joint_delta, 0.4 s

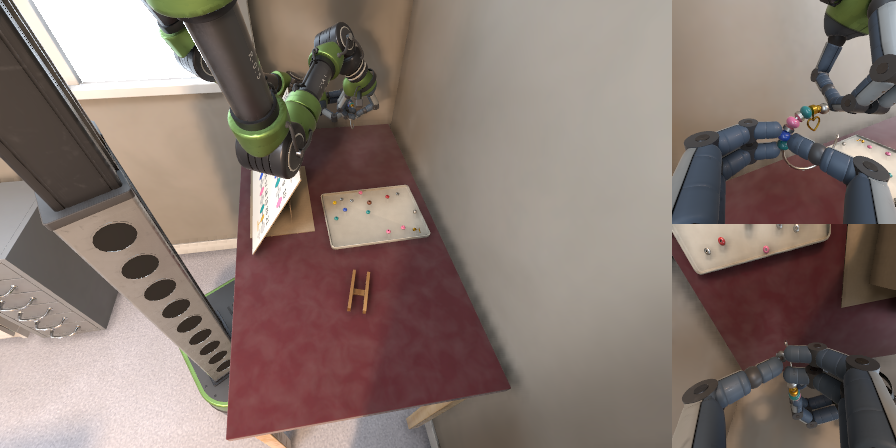R joints -32 11 95 -32 -79 -109, 549 20 222, 13 19 -97, -81 58 0, 0, tips 0 -10 129, 12 9 131, -12 6 130. L joints 11 16 48 80 -99 -38, 588 80 210, 60 -80 5, -78 -60 -20, 5, tips 0 12 128, 12 -11 130, -12 -10 130. Torso joints 783. Base. Camera -34 -595 732, 41 49 -77, 78 -62 2

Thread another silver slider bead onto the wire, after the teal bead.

R474490466447532576500t500502499i500496497m500500500 L500500500500500500495t500496498i500504498m500505498
